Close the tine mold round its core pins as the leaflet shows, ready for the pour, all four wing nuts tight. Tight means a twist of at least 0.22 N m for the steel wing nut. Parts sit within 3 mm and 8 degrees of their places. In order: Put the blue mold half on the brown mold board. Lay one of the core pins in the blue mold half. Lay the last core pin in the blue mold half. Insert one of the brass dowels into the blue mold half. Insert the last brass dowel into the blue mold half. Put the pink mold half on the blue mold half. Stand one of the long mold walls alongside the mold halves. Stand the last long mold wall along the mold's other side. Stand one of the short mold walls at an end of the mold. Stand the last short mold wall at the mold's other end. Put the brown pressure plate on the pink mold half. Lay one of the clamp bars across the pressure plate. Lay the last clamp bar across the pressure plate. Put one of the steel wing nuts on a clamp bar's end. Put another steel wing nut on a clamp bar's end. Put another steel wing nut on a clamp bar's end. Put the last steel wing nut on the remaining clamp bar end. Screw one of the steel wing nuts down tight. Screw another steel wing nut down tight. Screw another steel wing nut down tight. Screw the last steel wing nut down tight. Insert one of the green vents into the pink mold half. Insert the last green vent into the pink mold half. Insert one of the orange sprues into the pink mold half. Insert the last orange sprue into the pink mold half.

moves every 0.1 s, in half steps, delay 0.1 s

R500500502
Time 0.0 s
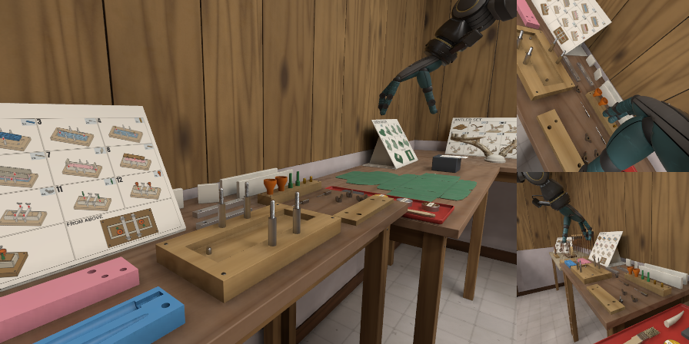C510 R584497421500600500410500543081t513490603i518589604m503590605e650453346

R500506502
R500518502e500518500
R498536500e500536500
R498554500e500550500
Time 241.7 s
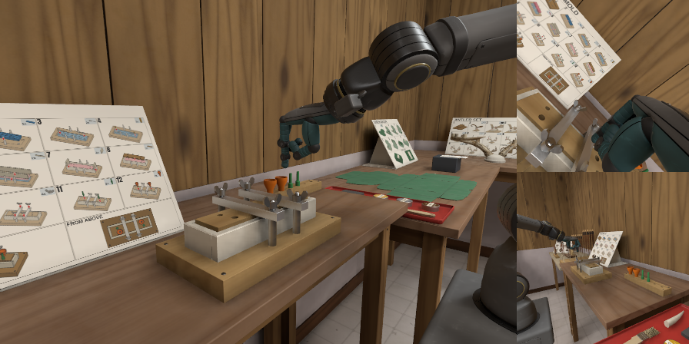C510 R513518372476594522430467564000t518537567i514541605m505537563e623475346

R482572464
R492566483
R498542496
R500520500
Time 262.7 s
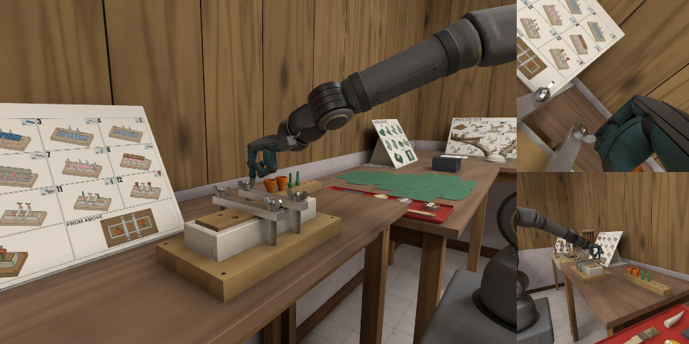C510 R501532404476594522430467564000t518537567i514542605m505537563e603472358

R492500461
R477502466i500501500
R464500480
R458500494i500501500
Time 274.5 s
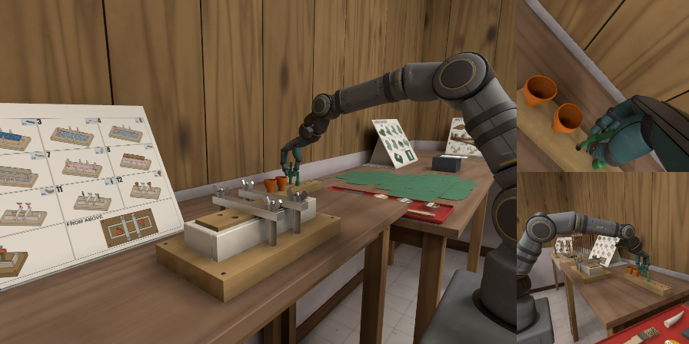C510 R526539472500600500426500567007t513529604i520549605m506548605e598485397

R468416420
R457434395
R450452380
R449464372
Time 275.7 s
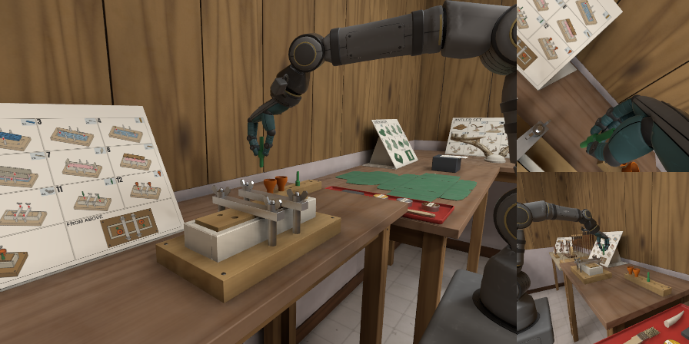C510 R503518411500600500426500568007t513529604i520549605m506548605e597474368

R447506368
R445512370
R444522376e456512516
R446534384e448518519
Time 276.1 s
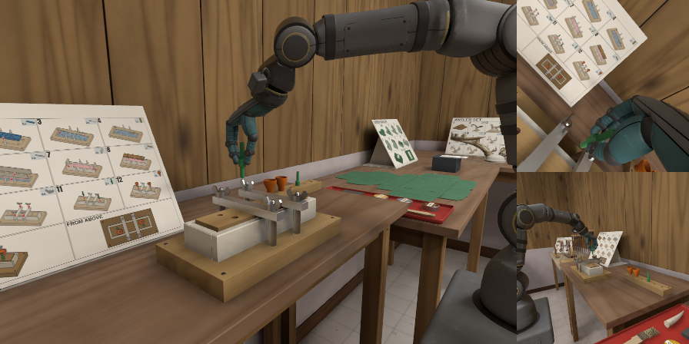C510 R493519388500600500426500568007t513529604i520549605m506548605e594474366

R457544407
R472550439
R487544469
hold
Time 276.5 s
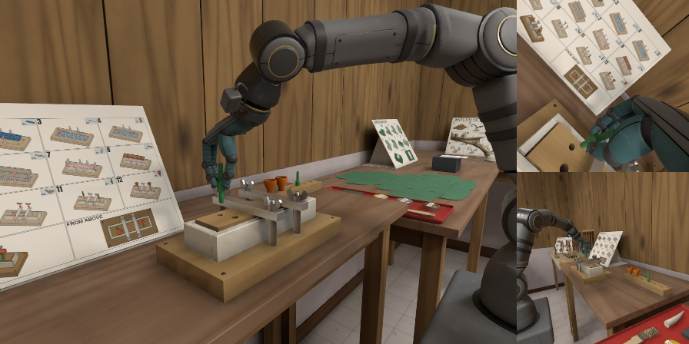C510 R486527372500600500426500568007t513529604i520549605m506548605e586477369

hold
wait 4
R500500504
hold
hold
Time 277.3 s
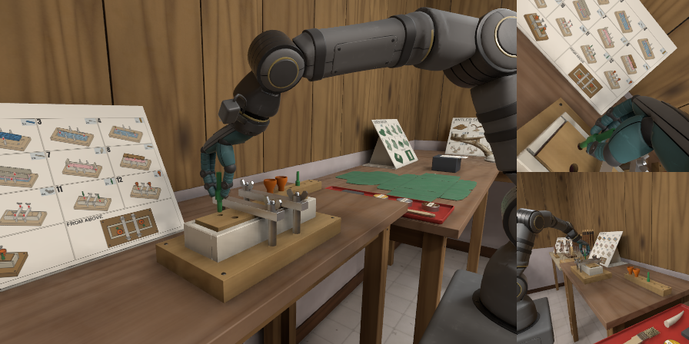C510 R486529371500600500426500567007t513529604i520549605m506548605e585477369

hold
R502498502
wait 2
R502500504498500504500
R504502504495500508500
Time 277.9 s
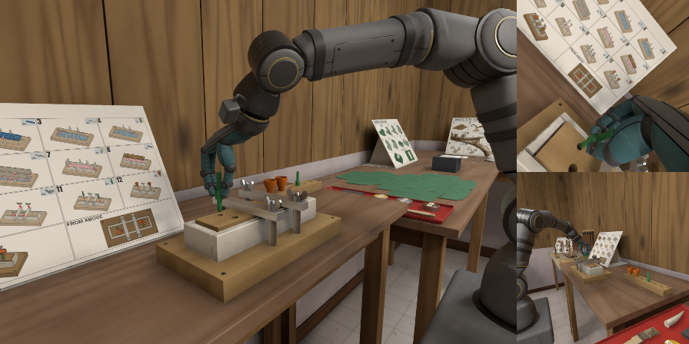C510 R486529372500600500426500567007t513529604i520549605m506548605e585477369

R504506504
R502508504t502509497
R500512502500500502500
R500512502
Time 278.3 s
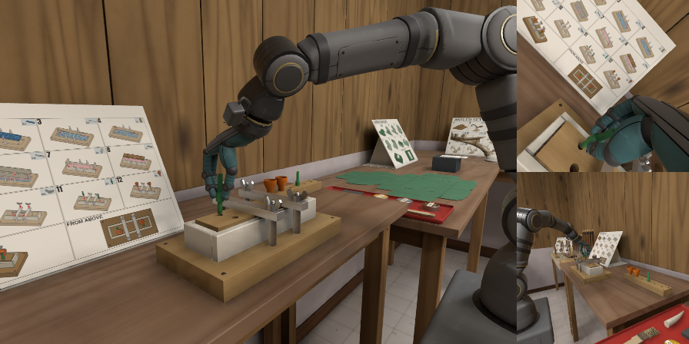C510 R486531372497600498426499567007t514529604i520549605m506548605e587476368

R502512502
R502512502
R500512502
R500512502
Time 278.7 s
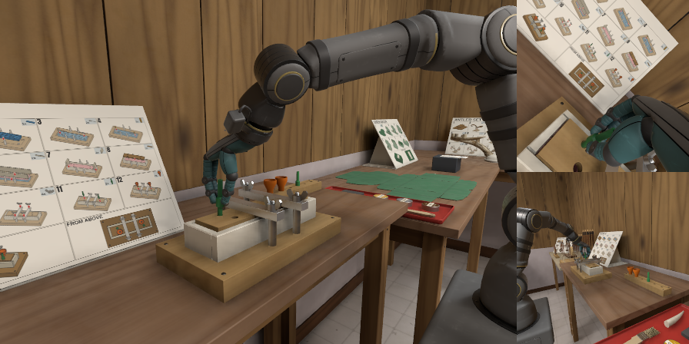C510 R486533372496600498426498568007t514529604i520549605m506547605e587476368

R500512502
R502512502
R502512500
R502512500
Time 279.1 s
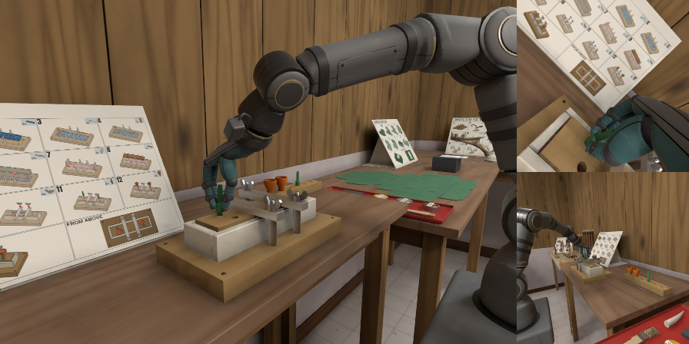C510 R486535372496600498426498568007t514529604i520549605m506547605e586477368

R500508502
R500504502
hold
hold
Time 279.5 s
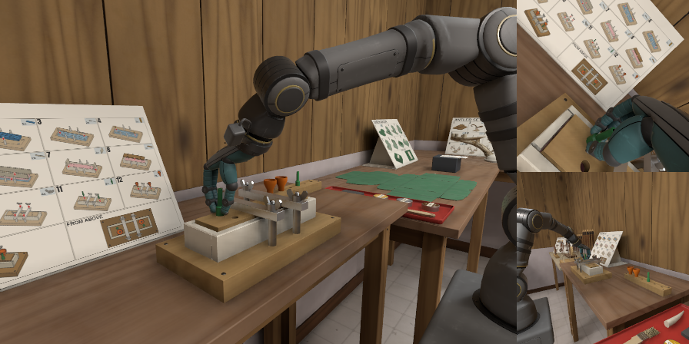C510 R486536372496600498426498567007t514529604i520549605m506547605e586477368

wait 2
R502498502t500507498i499495498m499497498
Rt500503499i500498499m500499499
R500496502t500499500i500501500m500501500
R500490502t500499500i500501500
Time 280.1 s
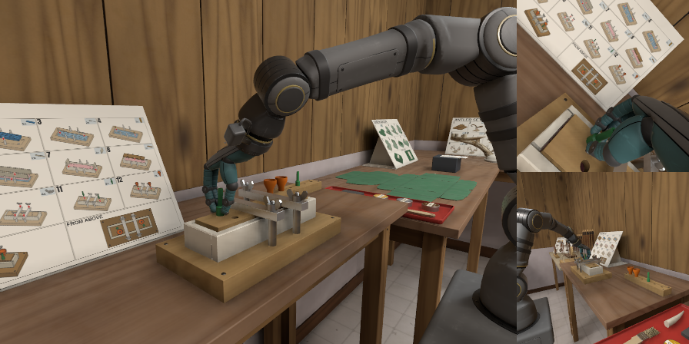C510 R486536372496600498426498567007t514529604i521549605m505547605e586477368

R500474502t500498500i500502500m500502500
R502452502t500498500i500502500m500503500
R502424500t500495500i500506500m500507500
R502402502t499494500i499507500m500509500
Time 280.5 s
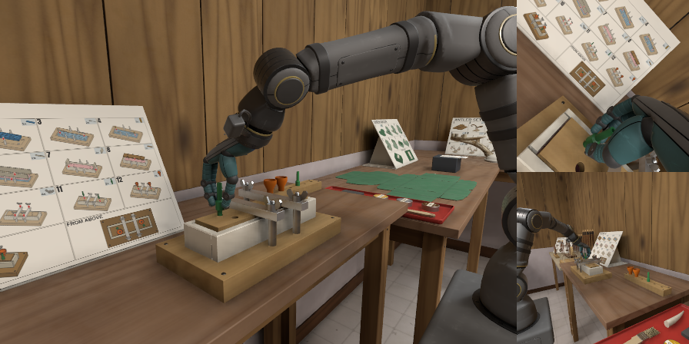C510 R486533372496600498426498567012t514526604i521551605m506550605e587476368

R503402508t499496500
R508414519m500503500
R521440550500500498500
R536460584
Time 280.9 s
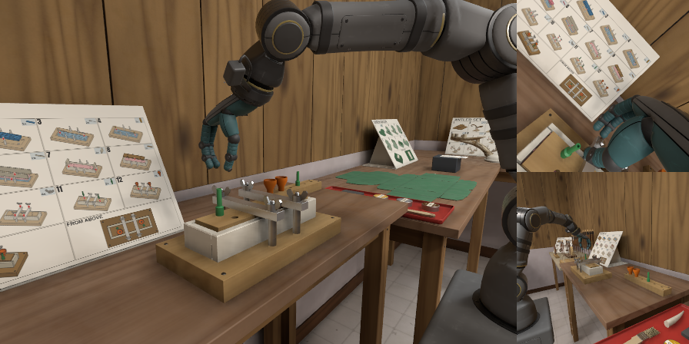C510 R487517373496600498426498567024t513521604i520558605m506558605e588476367

R548482616500500496500
R555496632502500496500
R558506641502500496500
R560512643502500496500
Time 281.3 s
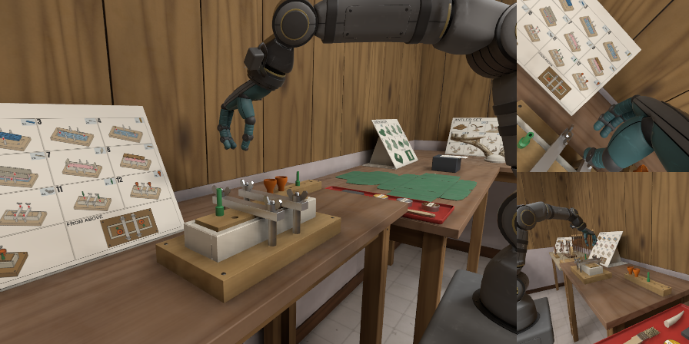C510 R494512390498600499426499567024t513521604i520558605m506558605e594474367

R562514643
R562516643
R562518643502500498500
R562520643
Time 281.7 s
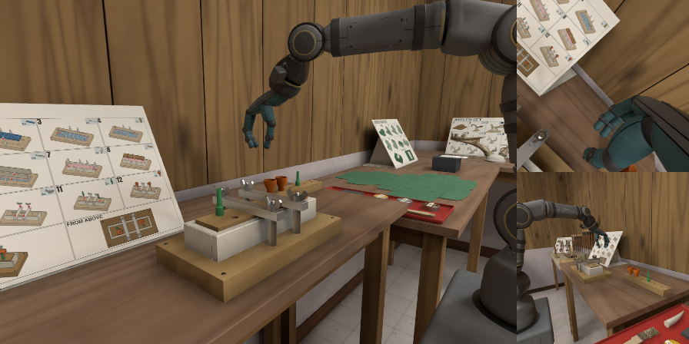C510 R504514415499600499426500567024t513521604i520558605m506558605e597474368

R562520643e504512555
R562518643e505516565
R564518643
R564520639
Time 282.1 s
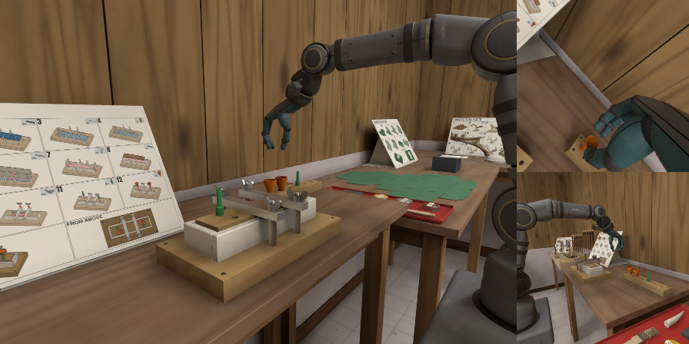C510 R515518440500600500426500567024t513521604i520558605m506558605e598475377

R564526637
R562532635
R558546625
R551558606
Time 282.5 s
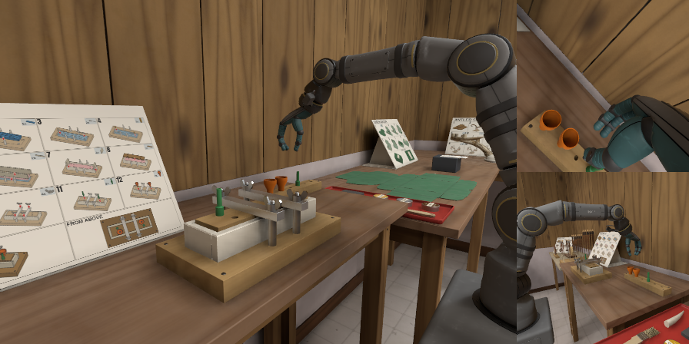C510 R526522464500600500426500567024t513521604i520558605m506558605e599481390

R535566572
R520560538
R507540515
hold
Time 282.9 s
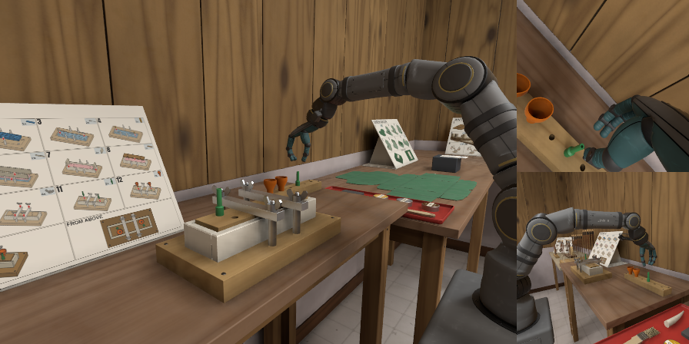C510 R533532479500600500426500567024t513521604i520558605m506558605e599487399

hold
R500500500
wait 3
R498500500
R498500498
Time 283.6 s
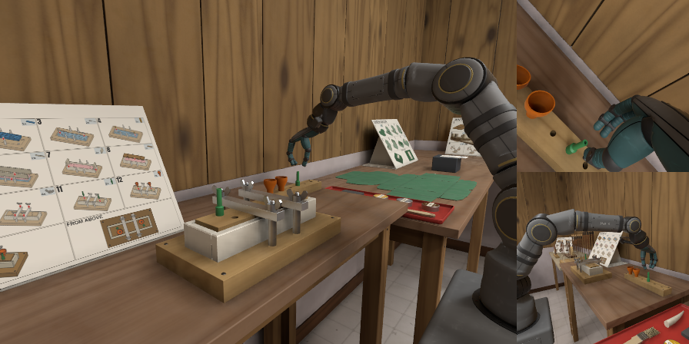C510 R533535479500600500426500567024t513521604i520558605m506558605e600487399

hold
hold
hold
R500518502
R500536502
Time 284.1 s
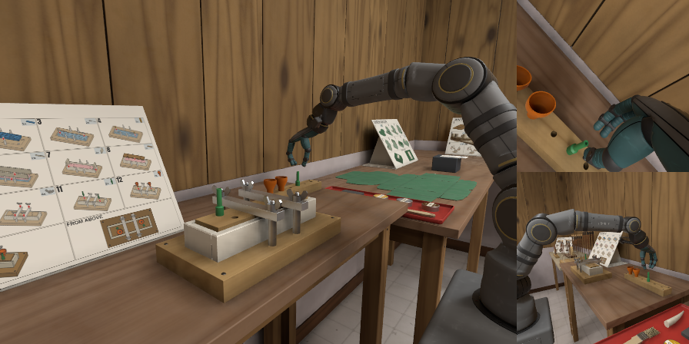C510 R533535479500600500426500567024t513521604i520558605m506558605e600487399

R500554502
R500556502
R500556500
R500550500
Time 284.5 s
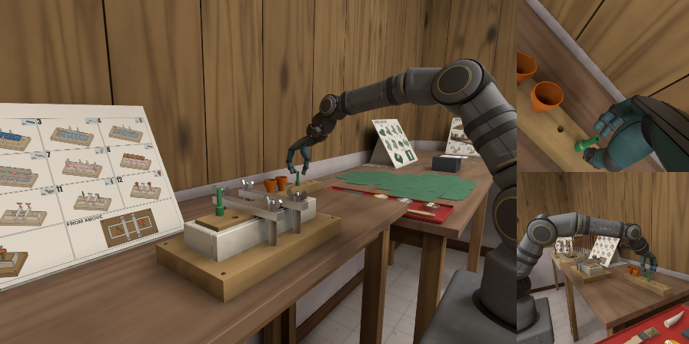C510 R533542479500600500426500567024t513521604i520558605m506558605e600488400

R500534500
hold
hold
hold
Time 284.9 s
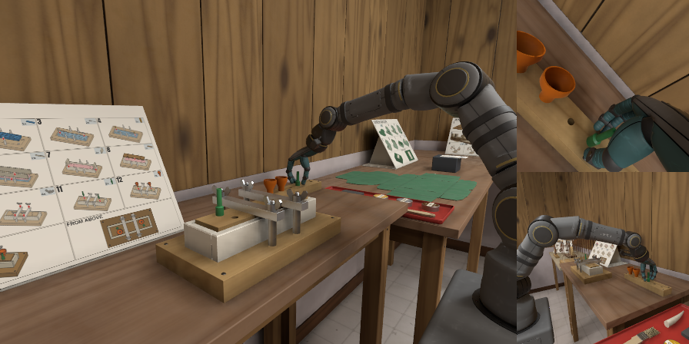C510 R533549479500600500426500567024t513521604i520558605m506558605e600489401

hold
Rt500505500i500495500m500495500
hold
Rt500505500i500494500m500495500
Rt499504500i500494500m500495500
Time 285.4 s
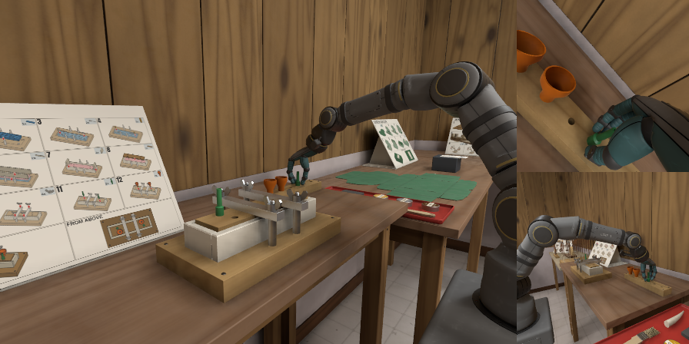C510 R533549479500600500426500567016t513525604i520554606m506554605e600489401

Rt499504500i500494500m500495500
Rt500504500i500494500m500495500
Rt500499500i500497500m500499500
Rt501504499i499497499m499498499
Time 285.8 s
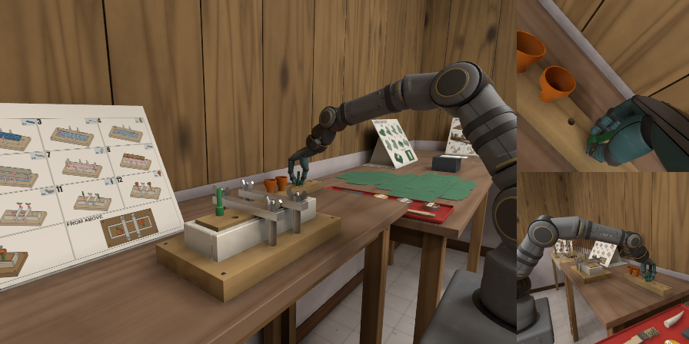C510 R533549479500600500426500567009t513528605i520549606m506549606e600489401

Rt501509497i499496498m499497498
Rt501510497m500496498
Rt500506498i499497499m500498499
hold
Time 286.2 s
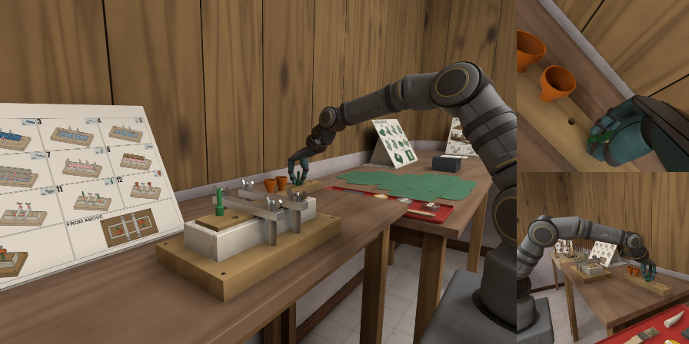C510 R533549479500600500426500567007t513529604i520549606m505549605e600489401

R500488500
R500470500
R500442498
R498418496
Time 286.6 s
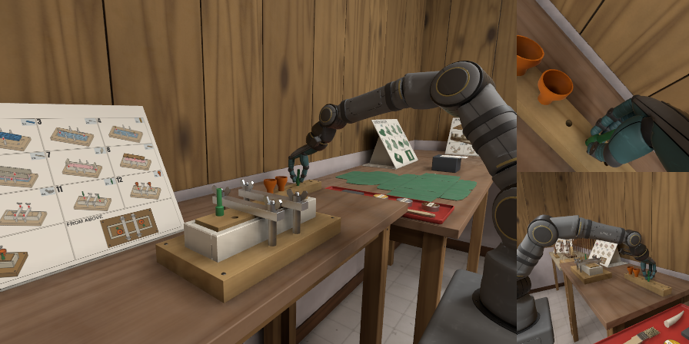C510 R533546479500600500426500567008t513529604i520549606m505549605e600488401

R494410479
R489420453
R480440418
R475460387
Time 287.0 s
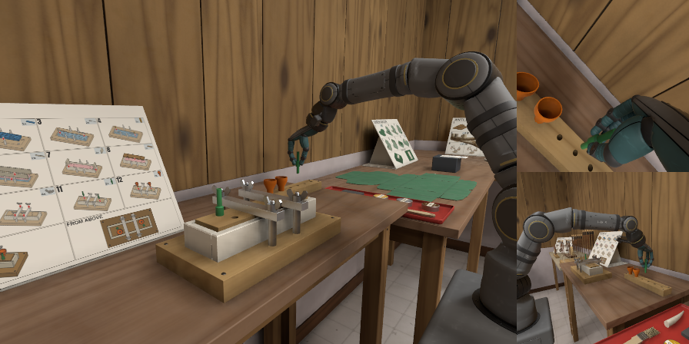C510 R532532474500600501426499567008t512529604i520549606m505549605e600485397

R473474369
R472478362i500496498
R474476361t501507498i500495498m500497498
R476472361t501508498m500496498
